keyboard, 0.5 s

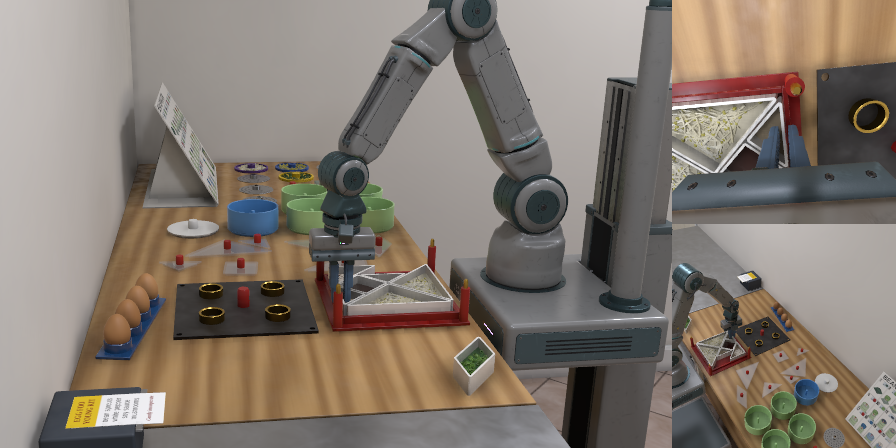R 20 569 1404, 0 100 0, -99 0 -15, 11. Base. Camera 609, 1 30 96, 100 -2 0

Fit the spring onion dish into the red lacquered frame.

> r9 z5
